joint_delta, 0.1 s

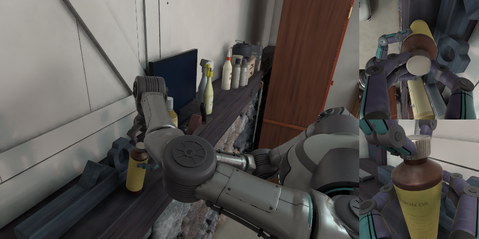R joints 38 8 139 88 -165 -15 92, 475 50 136, 76 64 11, 61 -76 22, 43, tips 0 -28 96, 8 26 97, -8 26 97. L joints 97 10 107 56 78 95 46, 466 56 180, 26 -8 -96, 96 4 26, 19, tips 0 16 95, 8 -14 96, -8 -14 96. Torso joints 747. Camera 120 489 509, 43 -80 -42, -88 -47 1

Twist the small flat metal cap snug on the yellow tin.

R502501498495501503499485t500532487i500473491m500472491 L491500510503484500239485t500473484i500522490m500522490
